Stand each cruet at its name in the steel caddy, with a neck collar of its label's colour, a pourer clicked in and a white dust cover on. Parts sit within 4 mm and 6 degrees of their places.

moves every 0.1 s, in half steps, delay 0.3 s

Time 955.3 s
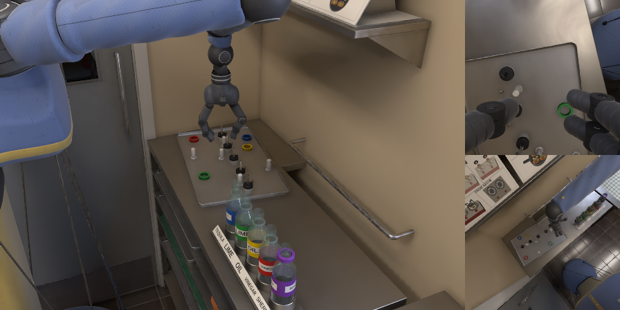C530 R487668582500600498400500497049t500463676i515535678m485535678e510539484

R464542602501496499500
R465542601501496499500
R464542602501496499500
R465542603503496500500
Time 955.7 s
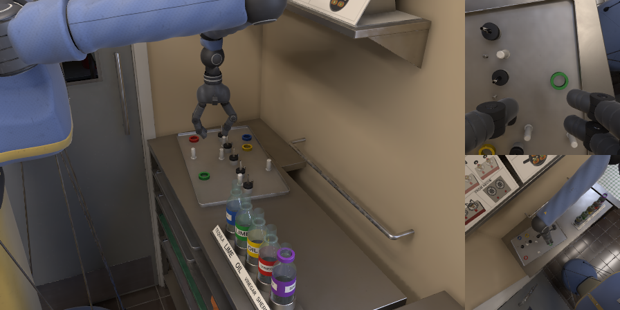C530 R480677604499600499400499495049t500463676i515535678m485535678e511546508

R464542602e476540595
R464542602503496497500e471538598
R465542601e467542596
R467542602501496499500e462542595
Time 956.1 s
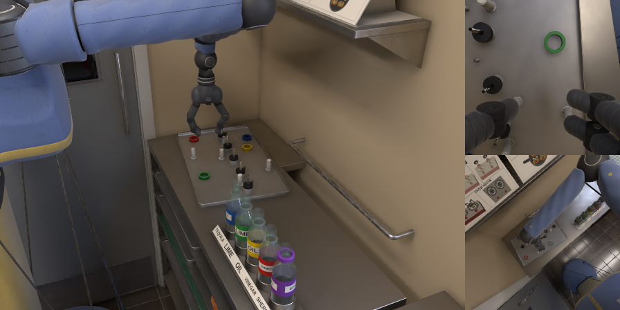C530 R473687625499600499400499492049t500463676i515535678m485535678e508555531

R464544602501496499500
R465544601501496499500
R465544601501496499500
R469540593503496497500e447534582
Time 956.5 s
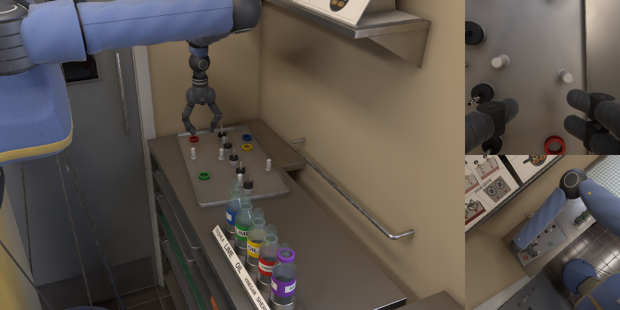C530 R466696646499600499401499490049t500463676i515535678m485535678e500563552

R471534584
R478526565
R482518547
R492510523
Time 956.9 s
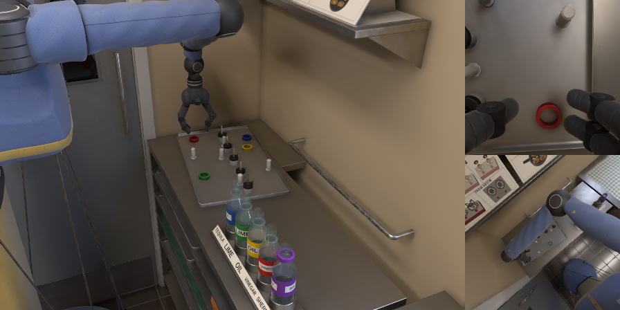C530 R459705667500600499401500487049t500463676i515535678m485535678e489571572

hold
hold
R499496499
hold
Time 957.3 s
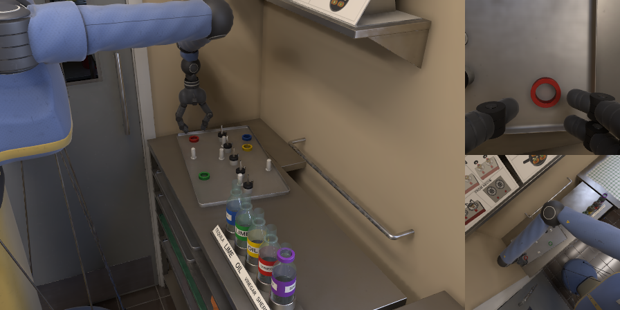C530 R456709675500600499401500487049t500463676i515535678m485535678e482575581

hold
R497498497
hold
R499498496
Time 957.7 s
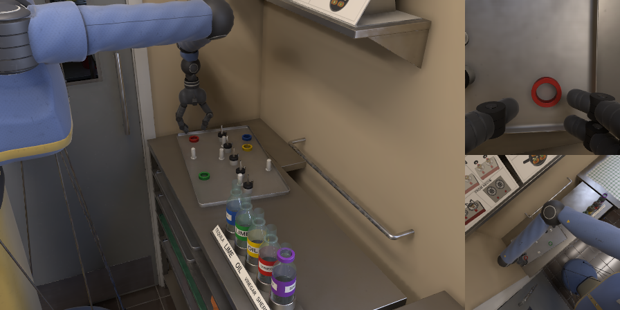C530 R456709675500600500401500487049t500463676i515535678m485535678e482575581

hold
hold
R497498500
R496506499
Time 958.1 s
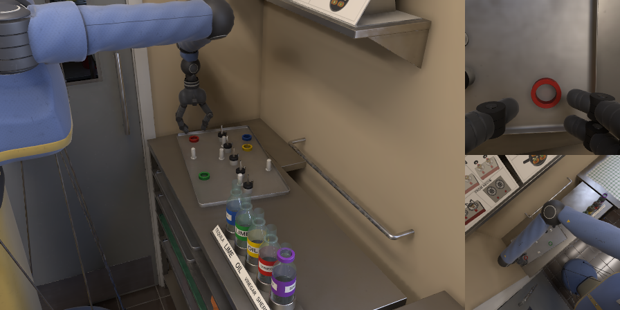C530 R456709675500600500401500487049t500463676i515535678m485535678e483575581

R494522497
R494534494
R496540496
R499538499t500504500i500495500m500496500
R499528501
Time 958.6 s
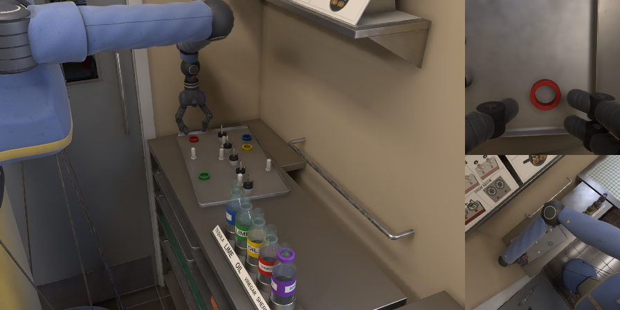C530 R456711675500600500401500487049t500463676i515535678m485535678e482577581

R497516500t500505500i500495500m500496500
Rt500504500i500495500m500496500
R500504497t500504500m500496500
Rt500504500i500496500
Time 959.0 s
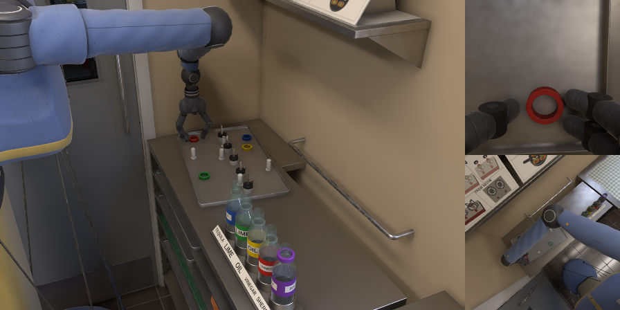C530 R455719674500600500401500487043t500466676i515532678m485532678e481582582

Rt500504500i500496500m500496500
Rt500499500i500501500m500496500
Rt500501500i500500501m500501500
Rt500505499i500497500m500498500
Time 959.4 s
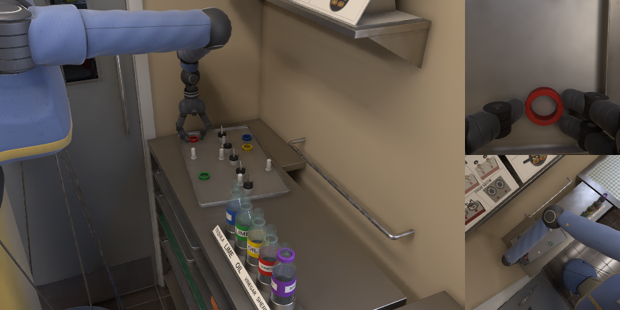C530 R455719674500600500401500487036t500470676i515529678m485528677e481583582

Rt500510498i500493499m500495499
Rt500512496i500491498m500492498
Ri500490498
R500490497i500489498m500491498
R500468497t500510497
R503442489e515458487
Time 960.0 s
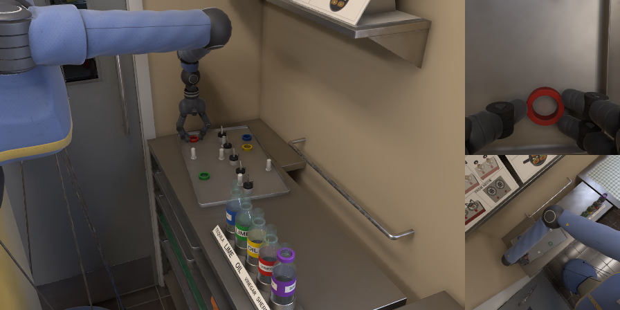C530 R455719674500600500401500487033t500473676i515529678m485527678e481583581

R507424470e528442472
R515420448
R522428424
R526440408
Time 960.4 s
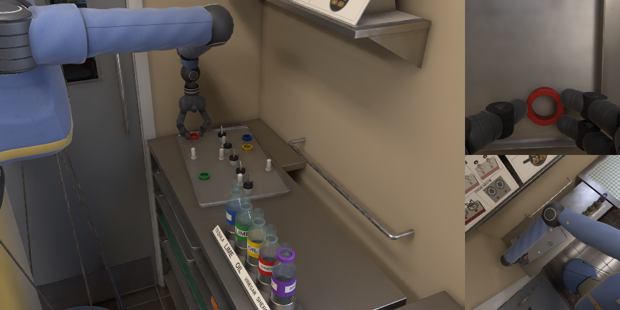C530 R456714673500600500401500487032t500473676i515528678m485526678e483579580

R531452401
R532460397
R532466397e548468404
R531468395e542466404
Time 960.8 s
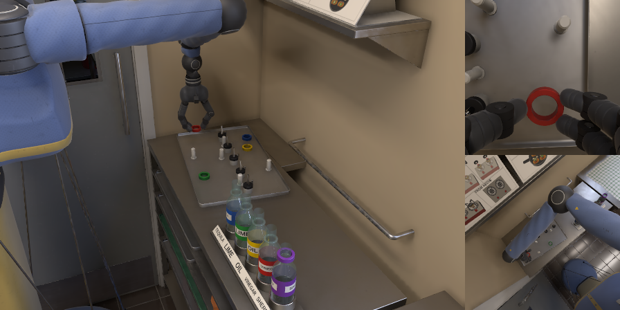C530 R460699660501600501401501487032t500472676i515528678m485526678e493567567

R532470397e538470402
R531472395e533472401
R533472395
R533472395
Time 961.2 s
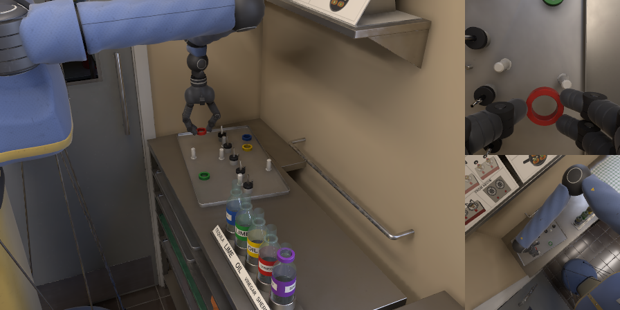C530 R467692638501600501401501487032t500472676i515528678m485526678e503560546

R529474397
R531472395e518474388
R531472398e512472391
R532472397499500501500e507474388
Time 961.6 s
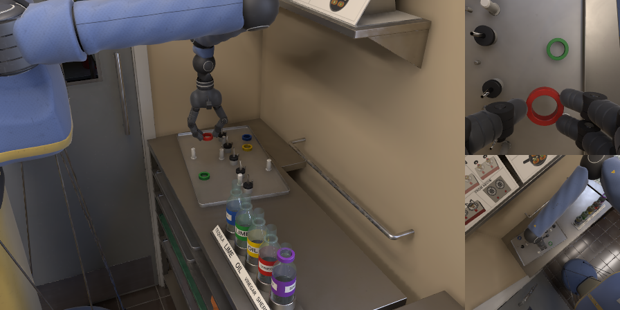C530 R474687616501600501401501487032t500472676i515528678m485526678e509554524

R531472398e502478384
R531472395e497480384
R531470398e492480383
R531472398e487480386
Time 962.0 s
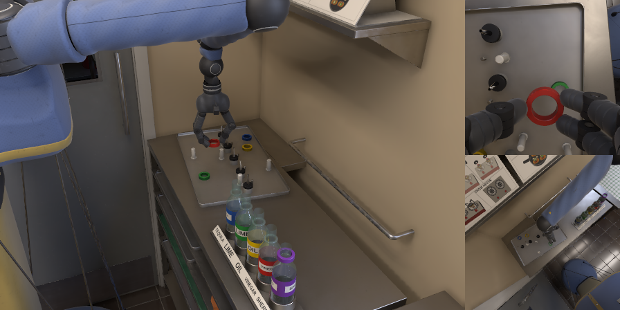C530 R481681594501600501401501487032t500472676i515528678m485526678e512548501

R531472398
R529472397
R529472397e470484383
R531472398
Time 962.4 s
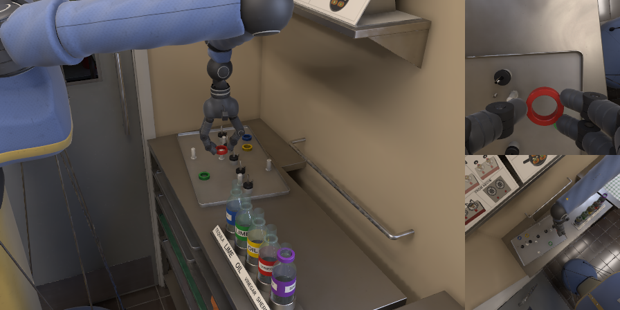C530 R489676572500600501401501487032t500472676i515528678m485526678e510543476

R532470397
R531472395
R531476398e453498394
R532480397e449498398
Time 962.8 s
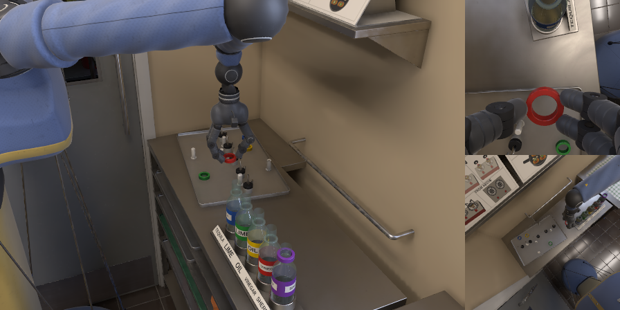C530 R496670550500600501401500487032t500472676i515528678m485526678e504539451

R532482397e444502397
R532486394e440510398
R532490394
R531496395
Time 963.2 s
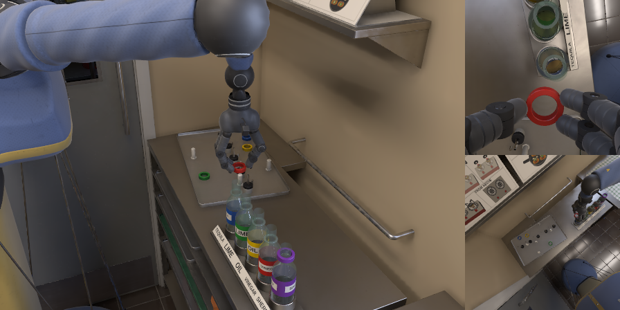C530 R503665528500600501401500487032t500472676i515528678m485526678e494538428

R531498395
R532502397497500500500e440522424
R532506394e440522430
R529510402e447522442
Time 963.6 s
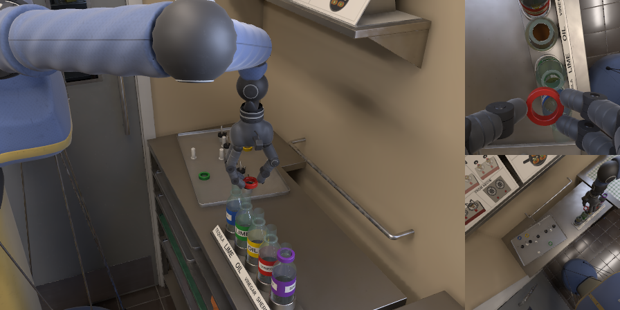C530 R510664505500600501401500486032t500472676i515528678m485526678e481542407

R526510411
R521510425
R515508442
R510504465
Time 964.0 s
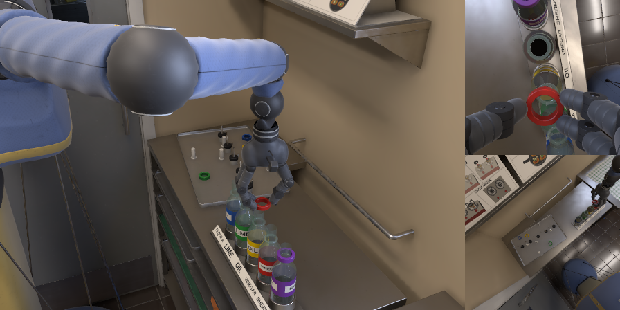C530 R517665483500600501401500486032t500472676i515528678m485526678e468546392

R503500486
hold
hold
R497496503
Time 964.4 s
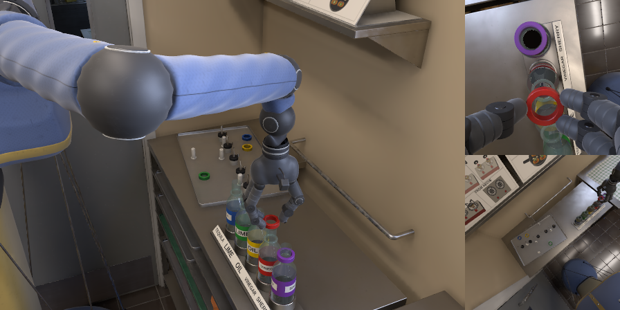C530 R521668470500600500401500486032t500472676i515528678m485526678e462550386

hold
hold
R497496503
hold
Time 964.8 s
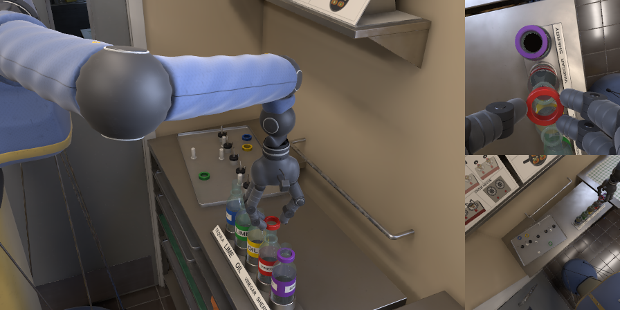C530 R522668470500600500401500486032t500472676i515528678m485526678e462551386

hold
R497496503
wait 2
R497500503497500500500
R497504506496500499500
R497506506
R496508504
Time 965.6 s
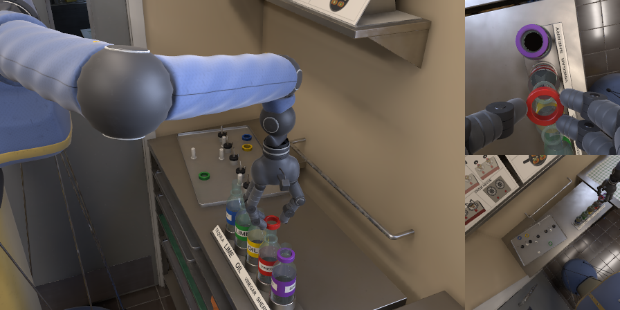C530 R522668470500600500401500486032t500472676i515528678m485526678e462550386

R496508501
R497508500
R497508500
R496508501
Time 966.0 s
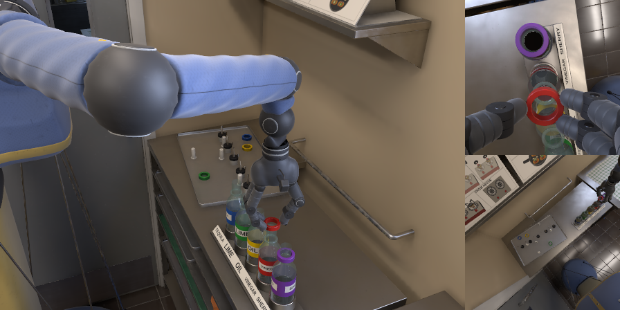C530 R522670471500600498401500487032t500472676i515528678m485526678e464550387

R497508503
R497508503
R496508501
R496508501i500490497e503500503
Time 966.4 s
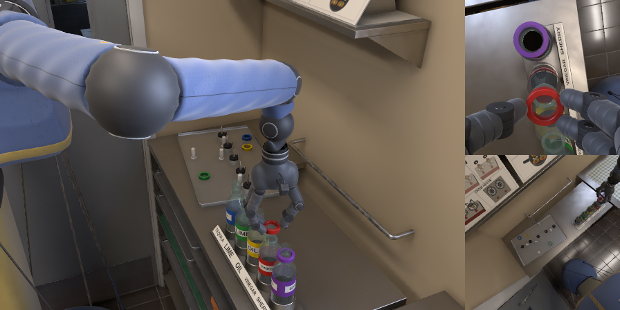C530 R522672470500600498401500487032t500472676i515528678m485526678e464551388

R497508500
R499508501
R496508501
R497508503
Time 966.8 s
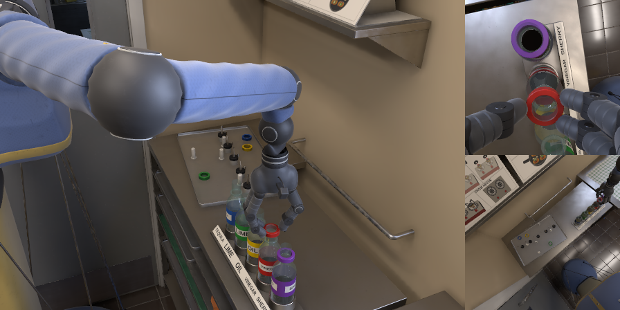C530 R522674470500600498401500486032t500472676i515528678m485526678e465551388

R496508501
R496508501
R497506500
R499504501
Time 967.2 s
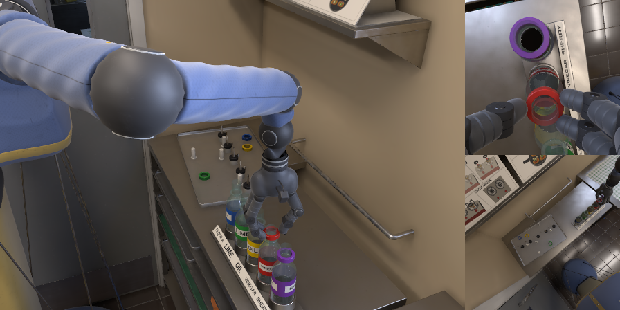C530 R522677471500600498401500486032t500472676i515527678m485526678e465552389

hold
hold
hold
Rt500505499i500495498m500496499
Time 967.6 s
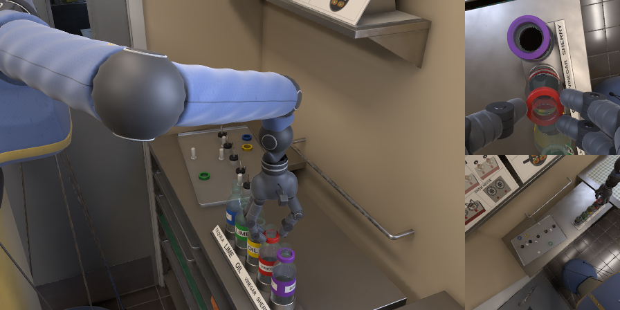C530 R522679470500600498401500486032t500472676i515527678m485526678e466552389

R496496501t500499500i500499500m500499500
Rt500499500i500501500m500502500
Rt500498500i500503500m500503500
R499496501t500497500i500504500m500504500
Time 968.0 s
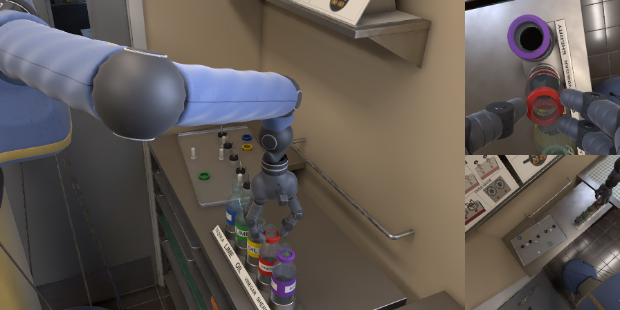C530 R522679471501600498401500486032t500472676i515528678m485526678e466552389

Rt500494500i500507500m500507500
Ri500505500
hold
R496492501
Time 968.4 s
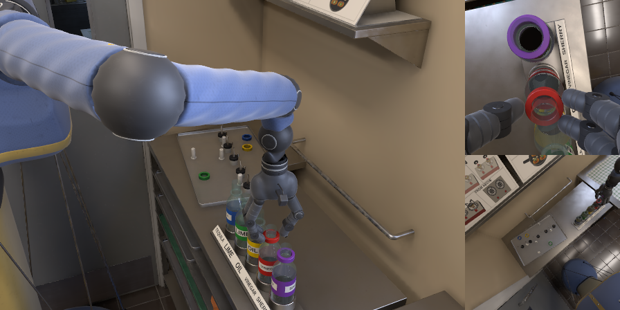C530 R522679471501600498401500486038t500469677i515530678m485529678e465552389

R496472501t500499500
R497450506499498499500
R496438530499494501500e510476513
R493438561499490501500e530466532
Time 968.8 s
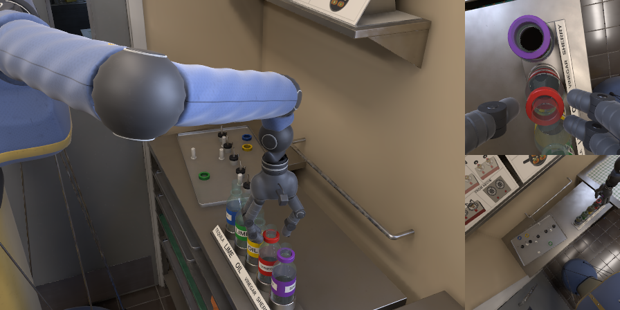C530 R522678471501600498401500486048t500464677i515535678m485534678e465552389

R495450591499486501500e548464551
R492466608499484501500e560466565
R491480617500484500500e565470579
R491486617501484501500e564474583
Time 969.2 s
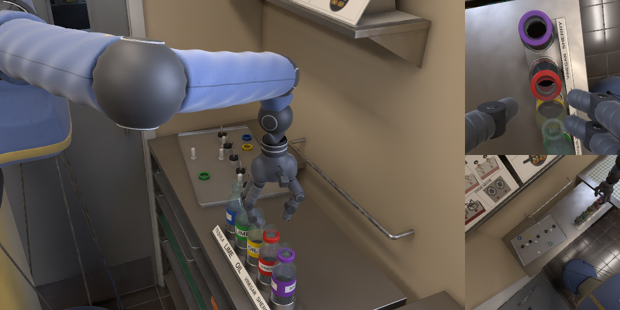C530 R521668476501600498402500483049t500464677i515535678m485534678e467548391

R491496615501484501500e561480583
R492504616501484501500e563488590
R489514616501484501500e560496593
R491518617503484500500e556502594
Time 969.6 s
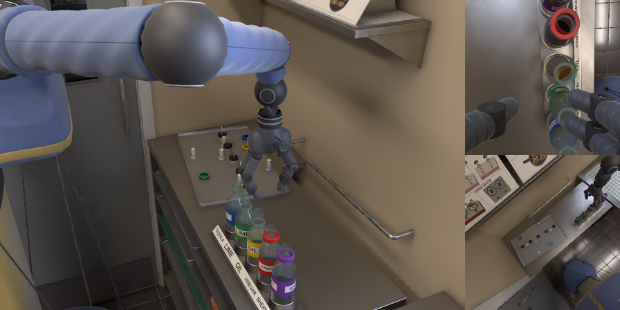C530 R520663499501600497404500471049t500464677i515535678m485534678e481540408

R492524613501484499500e551508593
R492526613501484499500e550512600
R491532612503484500500e544516600
R491532612503484500500
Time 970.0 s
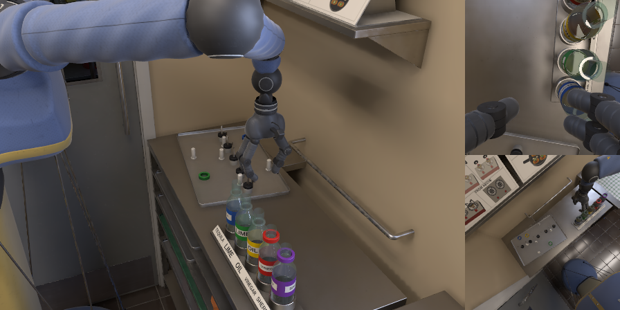C530 R519666523500600497408499461049t500464677i515535678m485534678e494538429

R492532610501484499500
R491532612501484499500
R491534612503484500500e526522607
R491534609503484500500e522526603
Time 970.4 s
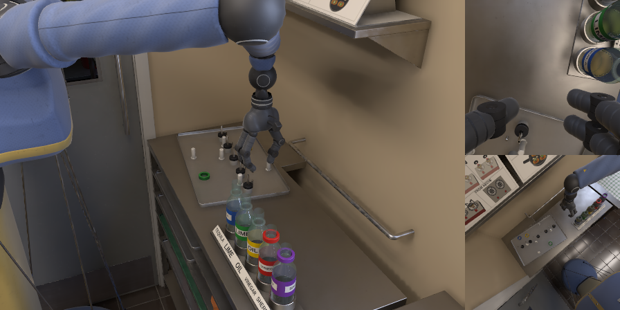C530 R517673547500600498413499450049t500464677i515535678m485534678e504540452

R492534610501484499500e517526607
R491534609501486499500
R491534612501484499500
R491532612501484499500
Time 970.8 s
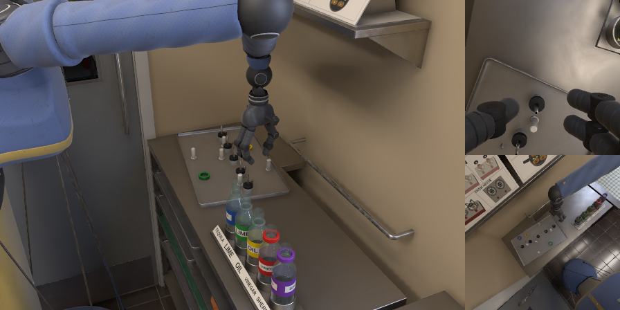C530 R516680570500600498420499440049t500464677i515535678m485534678e510544475

R492532610501484499500
R491534612503484500500e493532609
R493532609501484499500
R492534610501484499500
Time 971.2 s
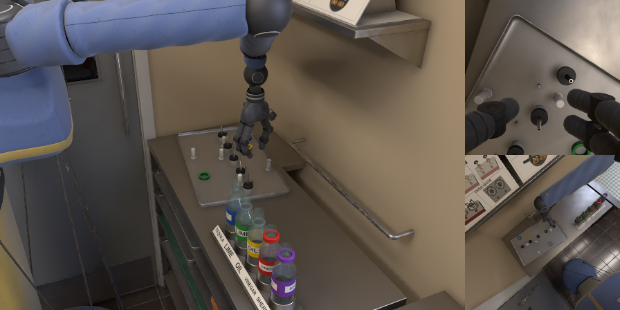C530 R515688593500600498427499432049t500464677i515535678m485535678e512550499

R489534610501484499500
R492534610503484497500
R492534610503484497500
R492532608501484499500e464536608
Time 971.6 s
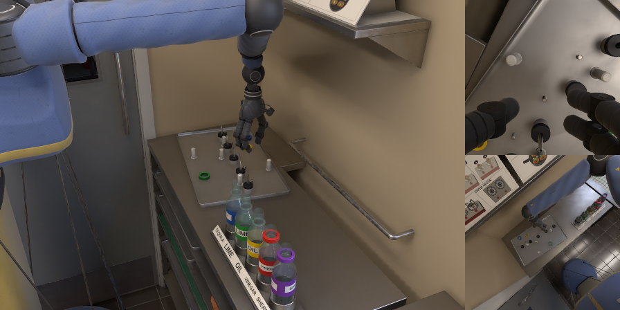C530 R514696616499600498436498423049t500464677i515535678m485535678e510556522

R492530602501486499500
R493526592503488497500
R495520571503492497500
R495514551
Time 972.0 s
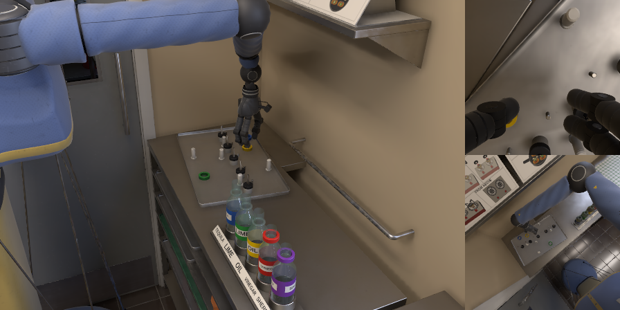C530 R512704639499600499445499416049t500464677i515535678m485535678e504564545

R497506525
hold
hold
hold
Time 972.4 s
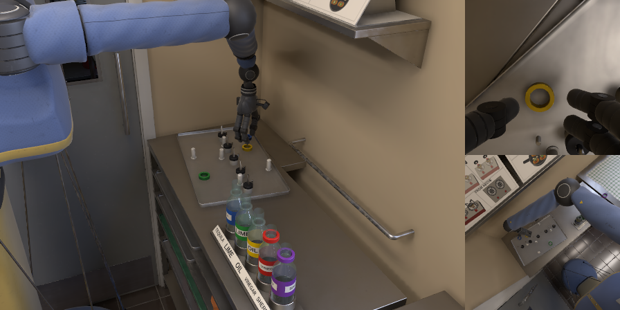C530 R511708655500600499450499413049t500464677i515535678m485535678e497569560

hold
hold
hold
R497500500
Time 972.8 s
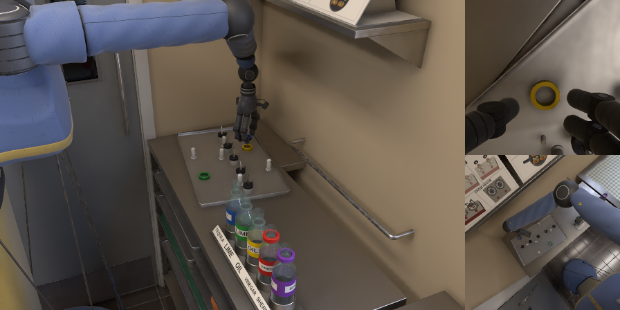C530 R511709656500600500450500413049t500464677i515535678m485535678e496570561

hold
R499498499
hold
hold
R494514500
